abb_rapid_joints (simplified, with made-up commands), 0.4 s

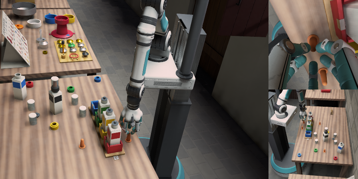R joints -65 35 137 0 8 123, 199 304 78, 0 0 -100, 54 -84 0, 27, tips 0 -22 147, 21 -7 146, 13 17 146, -13 18 147, -21 -7 147. Torso joints 771. Base. Camera 395 1407 1093, -14 -81 -56, -99 9 11
MoveAbsJ [-65.2,35.0,136.5,0.3,8.3,122.6], v10, fine, tool0;
g_MoveTo 27.2;
Set_thumb [0.0,-21.6,146.9];
Set_index [20.6,-6.8,146.4];
Set_middle [12.7,17.5,146.4];
Set_ring [-12.6,17.6,146.5];
Set_little [-20.8,-6.5,146.6];
Set_torso [770.9];
Set_base [0.0,0.0,0.0];

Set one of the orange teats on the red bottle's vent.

MoveAbsJ [-65.3,41.2,134.2,0.4,4.4,122.5], v100, fine, tool0;
Set_thumb [0.0,-22.3,146.8];
Set_index [20.9,-7.0,146.5];
Set_middle [12.5,17.4,146.5];
Set_ring [-12.7,18.3,146.5];
Set_little [-20.7,-6.4,146.6];
